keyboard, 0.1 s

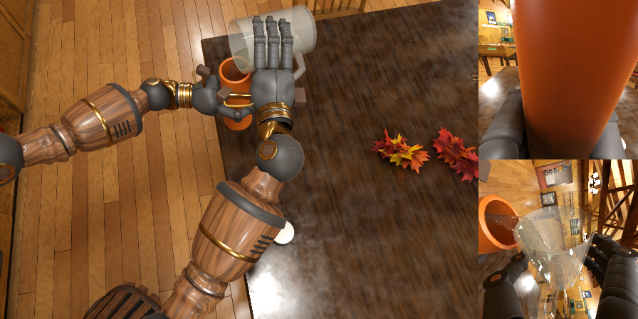R 38 497 449, -6 4 100, 10 -99 5, 88, tips 0 -53 145, 23 52 147, 0 52 147, -23 48 146. L 23 655 443, 100 2 -4, -4 0 -100, 5, tips 0 18 141, 23 -5 142, 0 -5 142, -23 -5 141. Camera 1701, -2 91 40, 100 2 0

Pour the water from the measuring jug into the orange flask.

R> r1 i1 x15 L> x5
